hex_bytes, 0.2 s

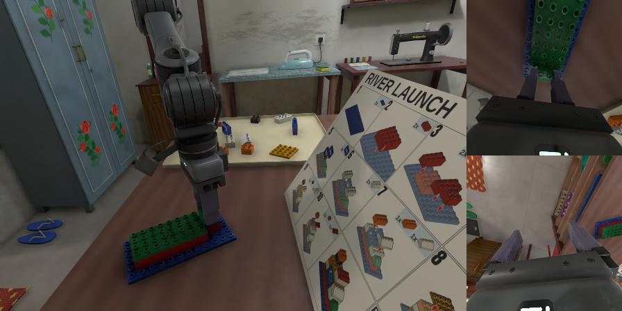R -483 140 383, 0 100 0, 94 0 35, 94. L -74 302 383, 0 100 0, -44 0 90, 30. Base. Camera 351, -4 45 89, 100 9 0

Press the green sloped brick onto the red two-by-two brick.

8008008008008008000008008007F380080080084F800800800
